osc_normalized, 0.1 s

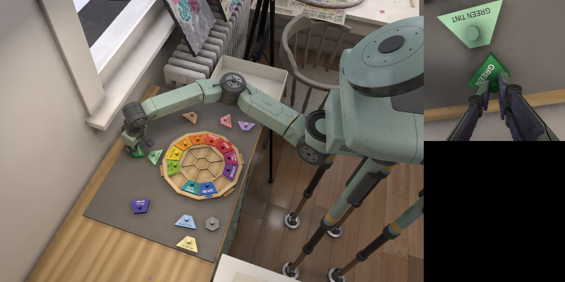R 899 21 47, 21 -8 -97, 38 93 0, 13. Base. Camera 492 725 1172, 8 -57 -82, -99 -16 2

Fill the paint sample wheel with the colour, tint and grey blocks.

[0.000, 0.000, 0.045, 0.000, 0.000, -0.014, 1.00, 0.000, 0.000, 0.000]
